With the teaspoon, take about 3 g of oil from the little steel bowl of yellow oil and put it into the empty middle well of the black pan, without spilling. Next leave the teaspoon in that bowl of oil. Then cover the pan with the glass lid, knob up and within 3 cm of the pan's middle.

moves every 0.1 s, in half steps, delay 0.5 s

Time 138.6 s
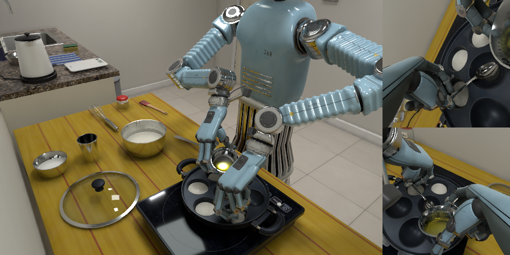C531 R520628417551586498438536431083t516535627i527637627m507632627r490565558l478562551e485593510 L527637375539591483585472544011t516425627i526398628m507398628r491437571l479439563e610553392

Lt500500499i499503499r500500499
Lt500496498m500503499r500500497l501500497
Lr500500496
Li500501500r500500496l501500497
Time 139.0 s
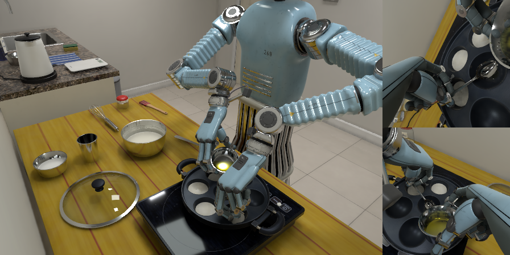C531 R520628417551586498438536431083t516535627i527637627m507632627r490565558l478562551e485593510 L527637375539591483585472544004t516425627i526405628m507403627r491437571l479439563e610553392

Li500503500r499500497l501500497
Lr499500497l500500497
Li500502500r499499497
Lt500499500
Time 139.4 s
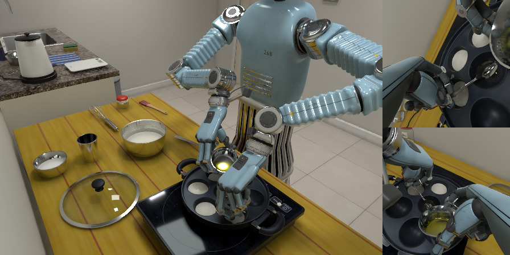C531 R520628417551586498438536431083t516535627i527637627m507632627r490565558l478562551e485593510 L527637375539591483585472544001t516424625i525407627m507407627r491437568l479439560e610553392

Ll501500499
hold
hold
hold
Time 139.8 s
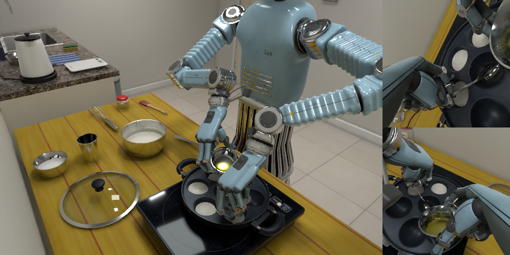C531 R520628417551586498438536431083t516535627i527637627m507632627r490565558l478562551e485593510 L527637375539591483585472544000t516424625i526409627m507407627r490437565l479439557e610553392

hold
hold
hold
hold
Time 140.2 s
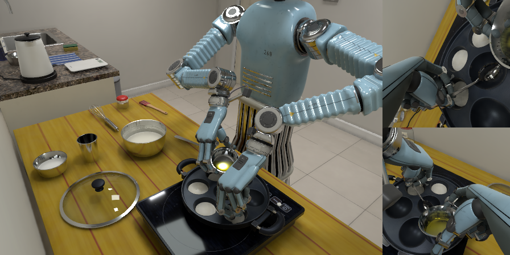C531 R520628417551586498438536431083t516535627i527637627m507632627r490565558l478562551e485593510 L527637375539591483585472544000t516424626i526409627m507407627r490437564l479438556e610553392

hold
hold
hold
hold
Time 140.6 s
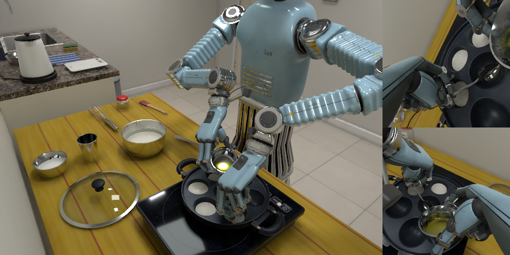C531 R520628417551586498438536431083t516535627i527637627m507632627r490565558l478562551e485593510 L527637375539591483585472544000t516424626i526409627m507407627r490437564l479438556e610553392

hold
L499498501
L499496501
L499496501
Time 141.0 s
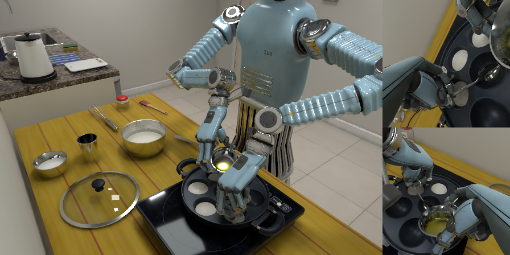C531 R520628417551586498438536431083t516535627i527637627m507632627r490565558l478562551e485593510 L527637375539591483585472544000t516424626i526409627m507407627r490437564l479438556e610553392

L499496501
L499496501
hold
hold
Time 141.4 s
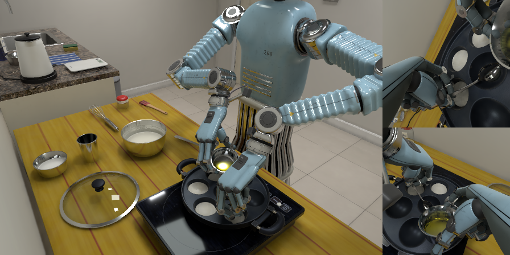C531 R520628417551586498438536431083t516535627i527637627m507632627r490565558l478562551e485593510 L527636375539591483585472544000t516424626i526409627m507407627r490437564l479438556e610552392

hold
hold
Lt500501500i501498501m500498500
Lt500501500
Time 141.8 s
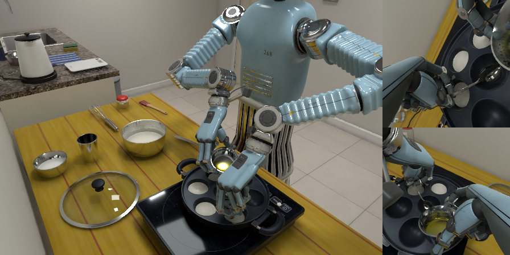C531 R520628417551586498438536431083t516535627i527637627m507632627r490565558l478562551e485593510 L527636375539591483585472544000t516424626i526409627m507407627r490437564l479438556e610552392

Lt500499500i501498501
Lt500499500m500498501l501500500
hold
Lm500498500
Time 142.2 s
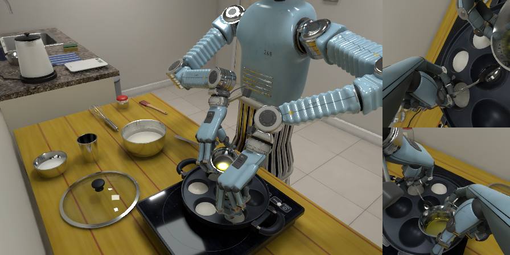C531 R520628417551586498438536431083t516535627i527637627m507632627r490565558l478562551e485593510 L527636375539591483585472544001t516424626i526408628m507406627r490437564l479438556e610552392

hold
hold
hold
hold
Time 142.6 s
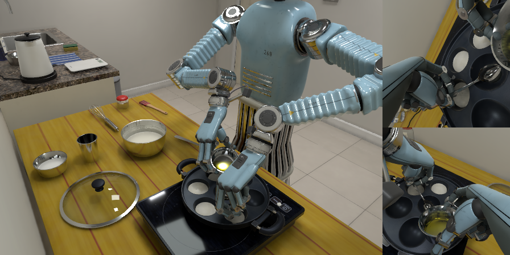C531 R520628417551586498438536431083t516535627i527637627m507632627r490565558l478562551e485593510 L527636375539591483585472544002t516424626i527407628m507404627r490437564l479438556e610552392

L500498503501500499500
L500498503500500494500
L500498503500500489500
L498496504501498486500
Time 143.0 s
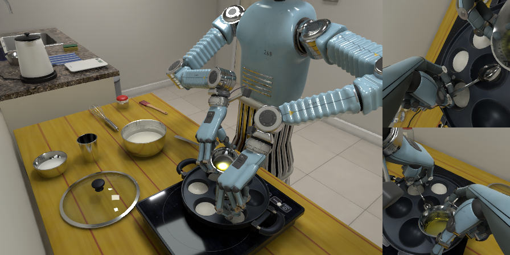C531 R520628417551586498438536431083t516535627i527637627m507632627r490565558l478562551e485593510 L527636375539591483585472544003t516424626i527407628m507403627r490437564l479438556e610552392

L500494506501498483500
L500494506502500482500
L500494506502500482500
L500494506501498480500
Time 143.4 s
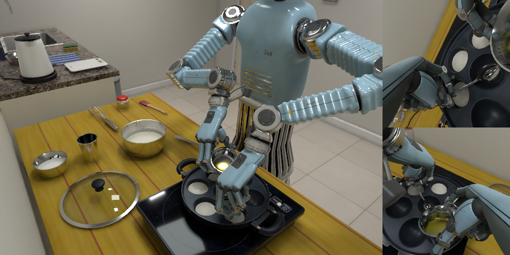C531 R520628417551586498438536431083t516535627i527637627m507632627r490565558l478562551e485593510 L527636375543589484584468543003t516424626i527407628m507403627r490437564l479438556e608552392

L500494506501498480500
L500496506501500483500
L501496504501500483500
L501496504501498483500
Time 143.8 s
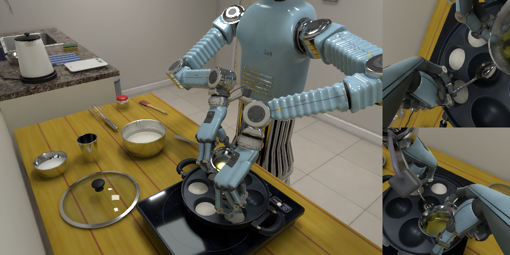C531 R520628417551586498438536431083t516535627i527637627m507632627r490565558l478562551e485593510 L527634377556582485578455544003t516424626i527407629m507403627r490437564l479438556e602552391

L498496504500498489500
L500498503500500494500
L501498501500500497500
hold
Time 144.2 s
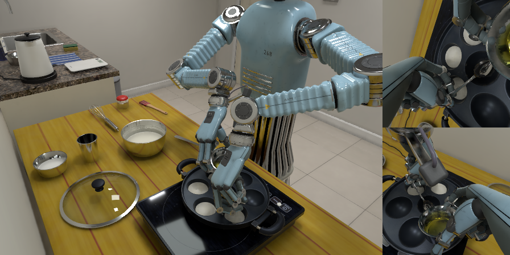C531 R520628417551586498438536431083t516535627i527637627m507632627r490565558l478562551e485593510 L528633378567573486570444544003t516424626i527406629m507403627r490437564l479438556e596553391

hold
hold
hold
hold
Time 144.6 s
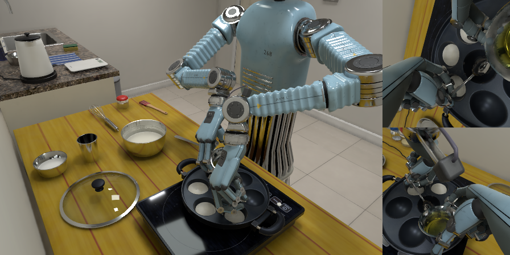C531 R520628417551586498438536431083t516535627i527637627m507632627r490565558l478562551e485593510 L528633378570570487567441544003t516424626i527406629m507403627r490437564l479438556e592553391

hold
hold
hold
hold
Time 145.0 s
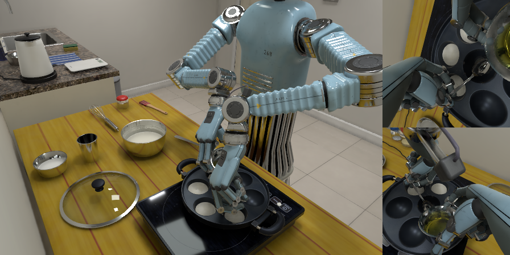C531 R520628417551586498438536431083t516535627i527637627m507632627r490565558l478562551e485593510 L528633378570570487568441544003t516424626i527406629m507403627r490437564l479438556e592553391

hold
hold
hold
hold
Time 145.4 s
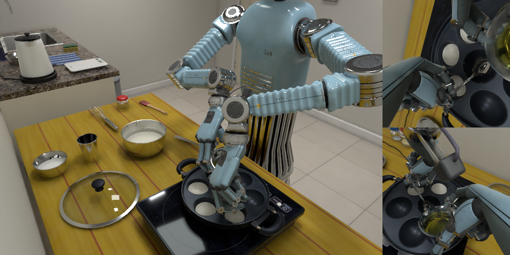C531 R520628417551586498438536431083t516535627i527637627m507632627r490565558l478562551e485593510 L528633378570570487568441544003t516424626i527406629m507403627r490437564l479438556e592553391

hold
hold
hold
hold
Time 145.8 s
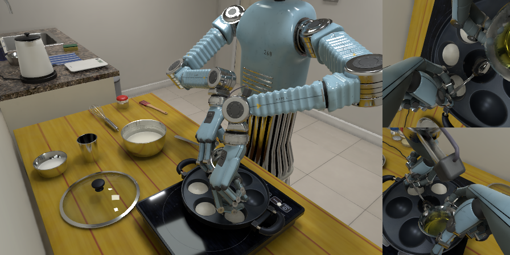C531 R520628417551586498438536431083t516535627i527637627m507632627r490565558l478562551e485593510 L528633378570570487568441544003t516424626i527406629m507403627r490437564l479438556e592553391

hold
hold
hold
hold
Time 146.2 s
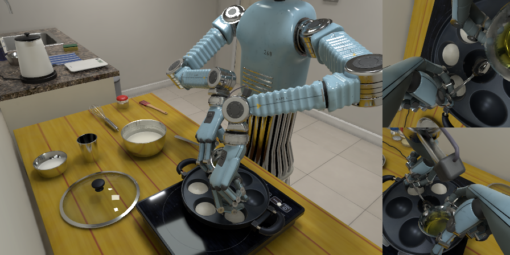C531 R520628417551586498438536431083t516535627i527637627m507632627r490565558l478562551e485593510 L528633378570570487568441544003t516424626i527406629m507403627r490437564l479438556e592553391

hold
hold
Li500498500m500498500
Li500498501
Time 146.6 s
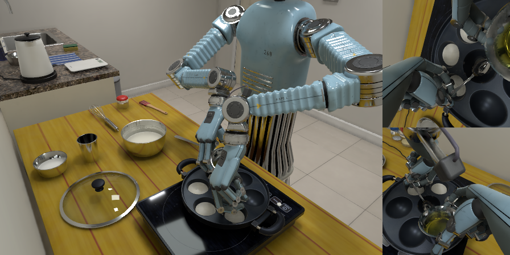C531 R520628417551586498438536431083t516535627i527637627m507632627r490565558l478562551e485593510 L528633378570570487568441544003t516424626i527406629m507403627r490437564l479438556e592553391

Li500498501
Li500498500m500498500
hold
Lm500498500
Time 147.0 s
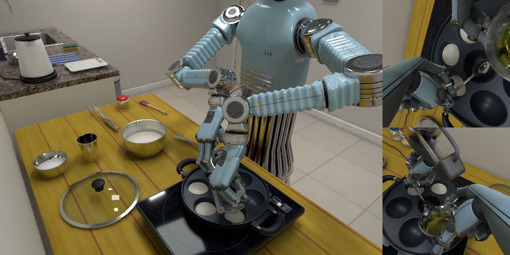C531 R520628417551586498438536431083t516535627i527637627m507632627r490565558l478562551e485593510 L528633378570570487568441544004t516424626i527405629m507402627r490437564l479438556e592553391

Li500498500m500498500
hold
Li500498500m500498500
Li500498500
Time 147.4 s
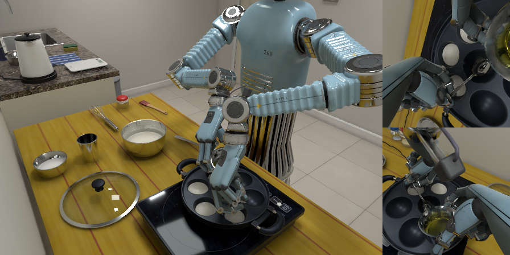C531 R520628417551586498438536431083t516535627i527637627m507632627r490565558l478562551e485593510 L528633378570570487568441544006t516424626i527403629m507400627r490437564l479438556e592553391

Lm500498500
Li501498500
Lm500498500
Li501498500
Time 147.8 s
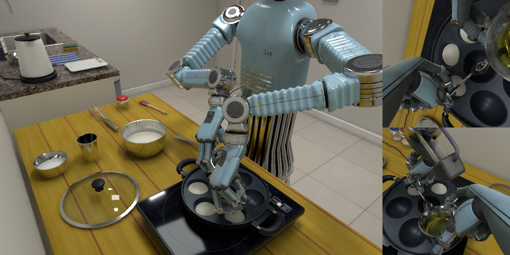C531 R520628417551586498438536431083t516535627i527637627m507632627r490565558l478562551e485593510 L528633378570570487568441544008t516424626i527401629m507397627r490437564l479438556e592553391

Li500498500m500498500
Li500498500
Li500498500m500498500
hold
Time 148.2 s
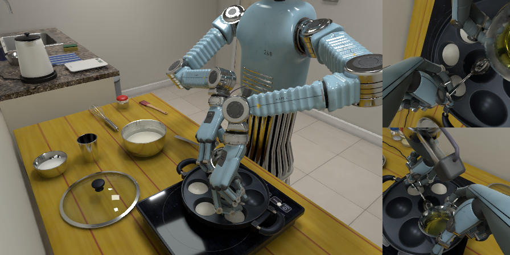C531 R520628417551586498438536431083t516535627i527637627m507632627r490565558l478562551e485593510 L528633378570570487568441544010t516424626i528399629m507396627r490437564l479438556e592553391

Li501498500m500498500
hold
Li501498500m500498500
Li500498500
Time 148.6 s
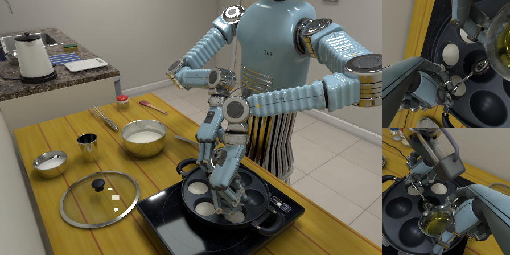C531 R520628417551586498438536431083t516535627i527637627m507632627r490565558l478562551e485593510 L528633378570570487568441544012t516424626i528396629m507394627r490437564l479438556e592553391

Li500498500m500498500
Li500498500
hold
hold
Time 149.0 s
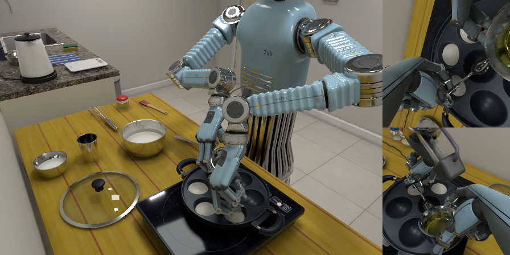C531 R520628417551586498438536431083t516535627i527637627m507632627r490565558l478562551e485593510 L528633378570570487568441544014t516423626i529394629m507391627r490437564l479438556e592553391

hold
hold
hold
hold
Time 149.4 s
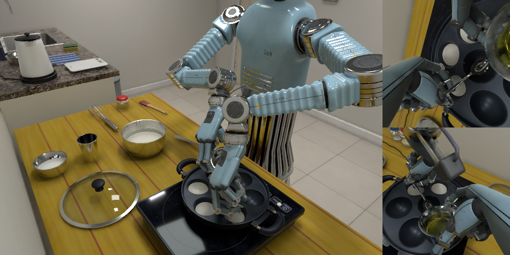C531 R520628417551586498438536431083t516535627i527637627m507632627r490565558l478562551e485593510 L528633378570570487568441544016t516424626i529392629m507390627r490437564l479438556e592553391

Lt500499500
hold
hold
Lt500499500
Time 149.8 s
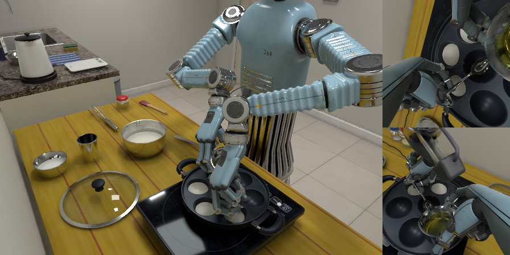C531 R520628417551586498438536431083t516535627i527637627m507632627r490565558l478562551e485593510 L528633378570570487568441544016t516424626i529392629m507390627r490437564l479438556e592553391

Lt500499500
Lt500499500
Lt500499500
Lt500499500
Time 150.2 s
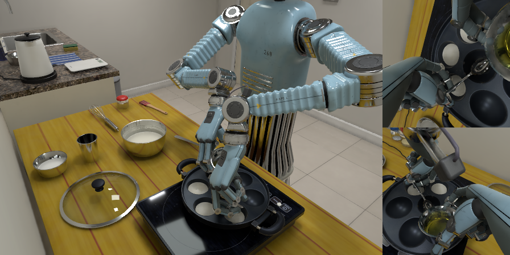C531 R520628417551586498438536431083t516535627i527637627m507632627r490565558l478562551e485593510 L528633378570570487568441544015t517423626i529392629m507390627r490437564l479438556e592553391

Lt500499500
Lt500499500
Lt500499500
Lt500499500
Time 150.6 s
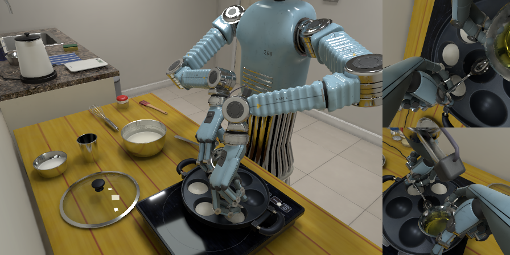C531 R520628417551586498438536431083t516535627i527637627m507632627r490565558l478562551e485593510 L528633378570570487568441544015t517422626i529392629m507390627r490437564l479438556e592553391

Lt501497499
hold
Lt501497499
Lt500497499
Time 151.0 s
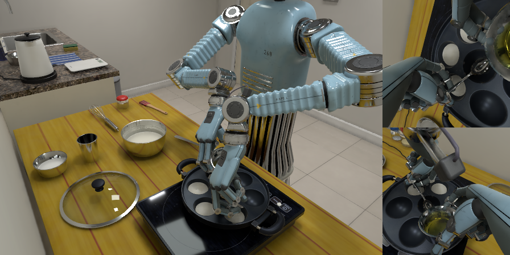C531 R520628417551586498438536431083t516535627i527637627m507632627r490565558l478562551e485593510 L528633378570570487568441544013t517421626i529392629m507390627r490437564l479438556e592553391

Lt500497499
Lt500497499
Lt501497499
Lt501497499
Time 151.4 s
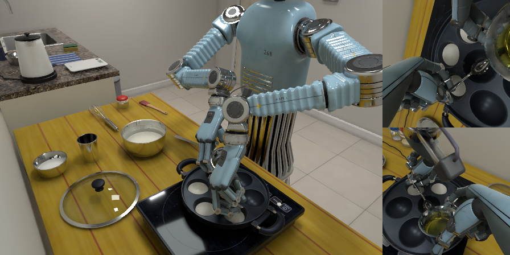C531 R520628417551586498438536431083t516535627i527637627m507632627r490565558l478562551e485593510 L528633378570570487568441544010t518418625i529392629m507390627r490437564l479438556e592553391

Lt501497499
Lt500497499i499498499m499496500
Lt500497499
Lt500497499i499497499m500496500
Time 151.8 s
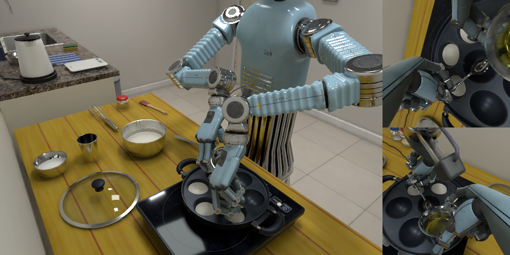C531 R520628417551586498438536431083t516535627i527637627m507632627r490565558l478562551e485593510 L528633378570570487568441544007t518414624i529392629m507390627r490437564l479438556e592553391

Li499497499m500497500
Lt500499500i499497500
Li499496500
hold
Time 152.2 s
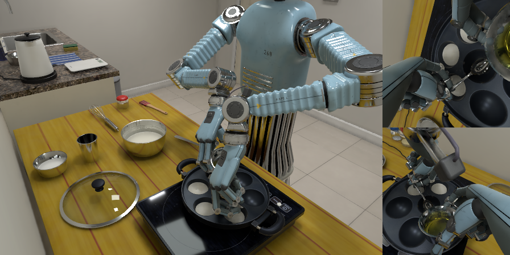C531 R520628417551586498438536431083t516535627i527637627m507632627r490565558l478562551e485593510 L528633378570570487568441544006t518411623i528390628m506387627r490437564l479438556e592553391

Li499498499
hold
Li499499500
Li499499500
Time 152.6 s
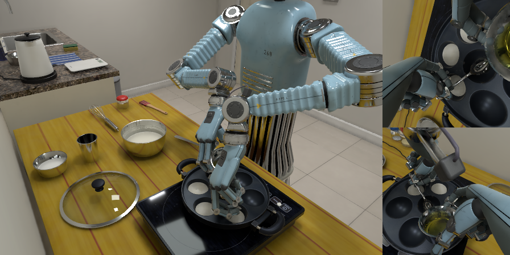C531 R520628417551586498438536431083t516535627i527637627m507632627r490565558l478562551e485593510 L528633378570570487568441544008t519409622i527386628m506384627r490437564l479438556e592553391

hold
hold
hold
Lt501497498
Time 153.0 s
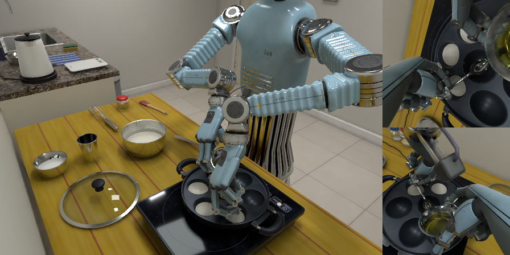C531 R520628417551586498438536431083t516535627i527637627m507632627r490565558l478562551e485593510 L528633378570570487568441544008t519409622i526384627m506384627r490437564l479438556e592553391

hold
Lt501496498
hold
Lt501498499
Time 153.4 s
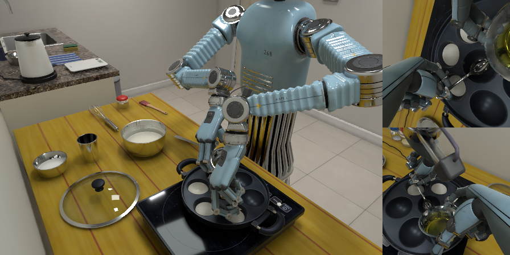C531 R520628417551586498438536431083t516535627i527637627m507632627r490565558l478562551e485593510 L528633378570570487568441544008t519409622i525384627m506384627r490437564l479438556e592553391

hold
hold
hold
hold
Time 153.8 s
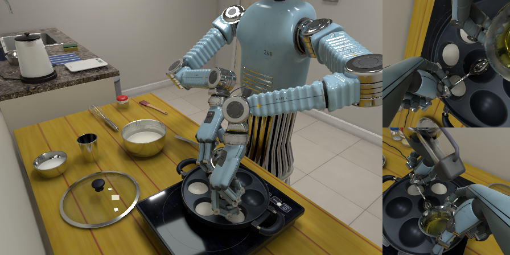C531 R520628417551586498438536431083t516535627i527637627m507632627r490565558l478562551e485593510 L528633378570570487568441544004t520405620i525384627m506384627r490437564l479438556e592553391

Lt500499500i501504500m501504500
Lt500498499
Li501504500
Li500504500m500503500
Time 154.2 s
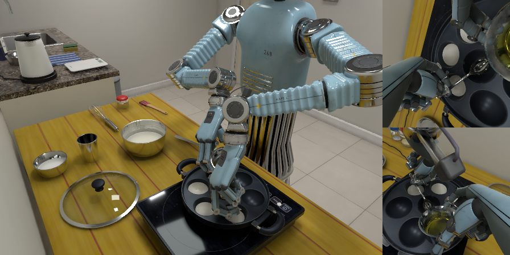C531 R520628417551586498438536431083t516535627i527637627m507632627r490565558l478562551e485593510 L528633378570570487568441544003t520403619i525384627m506384627r490437564l479438556e592553391

Lt500498499i500504500m500503500
Li500504499
Li500505499
hold
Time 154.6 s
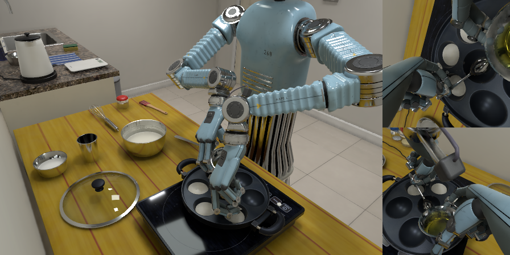C531 R520628417551586498438536431083t516535627i527637627m507632627r490565558l478562551e485593510 L528633378570570487568441544000t520402619i526387627m507387627r490437564l479438556e592553391

Lt500499499
hold
hold
hold
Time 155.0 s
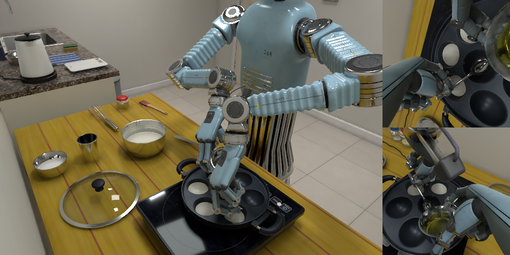C531 R520628417551586498438536431083t516535627i527637627m507632627r490565558l478562551e485593510 L528633378570570487568441544000t520402619i527390627m507389628r490437564l479438556e592553391

hold
hold
R499498501499500501500 L499496501
R497498500498500504500 L499494501
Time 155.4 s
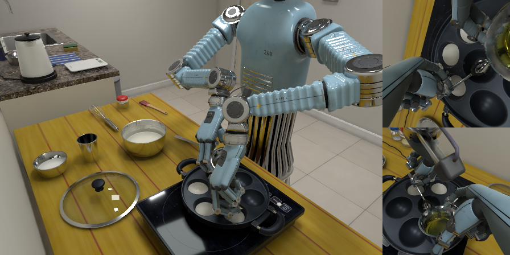C531 R520628417551586498438536431083t516535627i527637627m507632627r490565558l478562551e485593510 L528633378570570487568441544000t520403619i527391627m507389628r490437564l479438556e592553391

R496496498498502507500 L501488501
R493496498497502508500 L503486500501498499500
R492494497495502513500 L504484499506494500500
R487494495494504514500 L507486496508488500500
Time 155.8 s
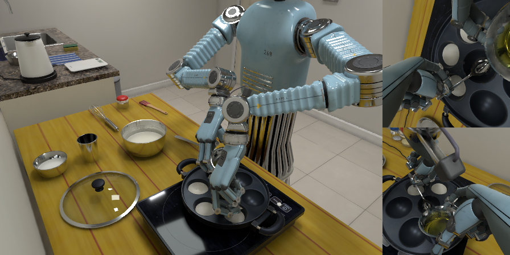C531 R519628417551586498437535430083t516535627i527637627m507632627r490565558l478562551e485593510 L528632378570570487568441544000t520403619i527391627m507389628r490437564l479438556e592553391

R487494495494504517500 L510486493511484500500
R487494495494504517500 L512488492515480502500
R486492494492504518500 L513488493517478504500
R486494494492504518500 L516490496515478505500
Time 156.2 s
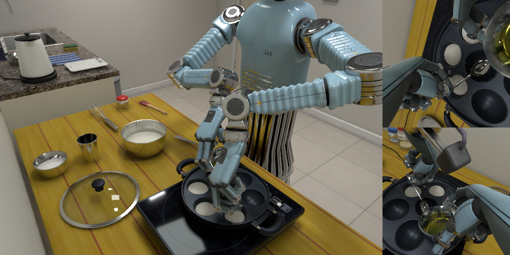C531 R518627417545589495434529431083t516535627i527637627m507632627r490565558l478562551e485593510 L528630378570571490567440544000t520403619i527391627m507389628r490437564l479438556e593551390

R486494497494504517500 L517488498515476505500
R486494497494504517500 L520488501518474505500
R487494495492504518500 L521488502517474506500
R487494495494504520500 L522490504517474506500
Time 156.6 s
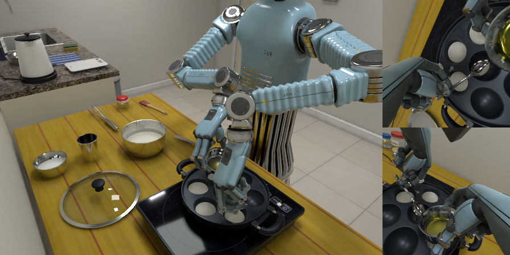C531 R513626415531594488429515432083t516535627i527637627m507632627r490565558l478562551e485592509 L531627377569572510560436547000t520403619i527391627m507389628r490437564l479438556e595550390

R487494495495504518500e502490490 L524490505518472508500
R486494494494506517500e500492492 L524488505518472508500
R486494494494504517500 L524490505518474508500
R489496497495504515500 L521492505517476506500
